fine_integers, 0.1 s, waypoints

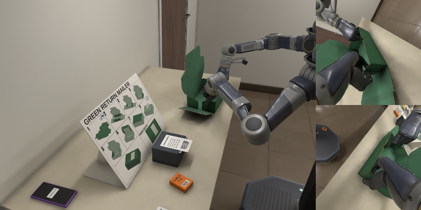R 495 -134 21, 10 -20 -98, -8 98 -21, 4, tips 18 32 125, 22 52 124, 6 51 122, -10 44 56, -22 42 51. L 521 91 42, 38 1 -93, -4 100 0, 0, tips 17 -37 106, 19 -51 107, 7 -45 63, -10 -42 56, -22 -42 51. Base. Camera 202 1236 742, 40 -76 -51, -89 -46 -2
49520,-13360,2073,-1375,30312,-3100,423,1808,3248,12465,2244,5229,12372,554,5114,12192,-1026,4401,5570,-2196,4150,5122,52078,9081,4182,-608,27558,59,0,1693,-3708,10584,1931,-5092,10745,655,-4546,6275,-1001,-4228,5613,-2180,-4193,5118,0,0,0

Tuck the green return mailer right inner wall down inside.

49394,-13617,2019,-1376,30322,-3000,0,1757,5647,11615,2172,4783,12175,592,5038,12090,-1031,4315,5599,-2124,4113,5147,52122,9156,3524,-636,27597,163,0,2192,-5908,9085,2431,-3192,9246,653,-4465,6337,-1012,-4250,5588,-2108,-4086,5206,5,-7,-6
